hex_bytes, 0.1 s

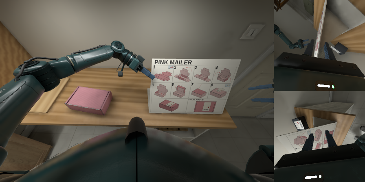R 510 339 268, -14 82 56, 20 58 -79, 40. L 74 339 386, 81 51 -30, 2 48 88, 34. Base. Head 0 50. Camera 531, 0 77 64, 100 0 0

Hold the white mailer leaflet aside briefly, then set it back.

800800800800800800A327EE8008157FA7FE7F9B76800800800800800
